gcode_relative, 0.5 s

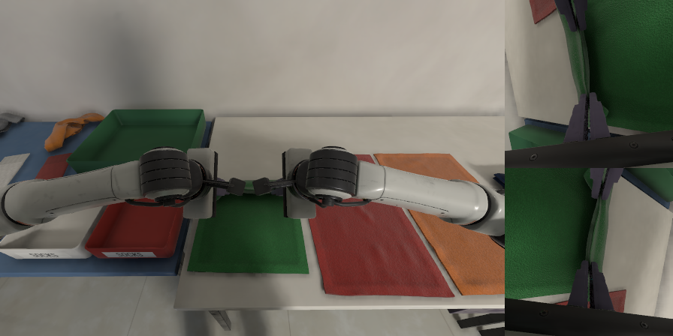R 479 -63 869, 54 17 -82, 83 0 55, 4. L 479 74 869, 55 -17 -82, -83 0 -56, 5. Base. Head 0 46. Camera 151 0 1285, 70 0 -72, 0 -100 0

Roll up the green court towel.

T1 G91 G1 X-9.3 Y1.0 Z-12.9 A-0.2 B-4.3 C0.0 S6.0
T2 G91 G1 X-9.0 Y-0.4 Z-12.4 A-0.1 B-3.9 C0.0 S6.1
